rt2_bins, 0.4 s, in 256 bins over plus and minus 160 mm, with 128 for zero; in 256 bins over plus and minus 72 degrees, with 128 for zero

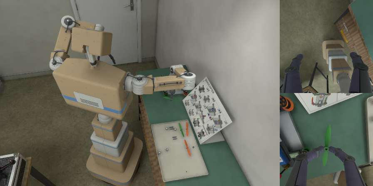R 316 -448 96, 0 0 -100, -99 -13 0, 10, tips 0 -14 146, 0 13 146. L 384 144 280, 0 0 -100, 0 -100 0, 126, tips 0 75 146, 0 -74 147. Base. Camera -698 -550 1293, 62 23 -75, 33 -94 -1

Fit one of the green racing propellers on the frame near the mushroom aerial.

0 174 163 130 129 127 149 255 128 128 128 128 128 128 128 128 128 128 128 128 0 128 128 128 128 128 128 128 128 128
